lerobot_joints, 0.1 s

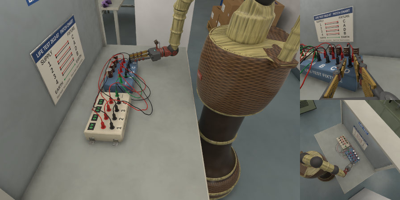R joints 61 60 62 50 108 83 7, 530 -352 89, 98 19 -8, 19 -98 0, 26. Torso joints 408. Base. Camera 522 748 730, -7 -73 -68, -100 9 0
{"j1.pos": 60.6, "j2.pos": 60.2, "j3.pos": 62.1, "j4.pos": 49.6, "j5.pos": 107.8, "j6.pos": 83.2, "j7.pos": 7.5, "grip.pos": 20, "t1.pos": 407.8, "forward.pos": 0.0, "left.pos": 0.0, "turn_left.pos": 0.0}

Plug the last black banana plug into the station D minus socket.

{"j1.pos": 64.1, "j2.pos": 57.9, "j3.pos": 63.2, "j4.pos": 51.7, "j5.pos": 104.4, "j6.pos": 83.9, "j7.pos": 6.6, "grip.pos": 20, "t1.pos": 407.8, "forward.pos": 0.0, "left.pos": -0.2, "turn_left.pos": 0.0}
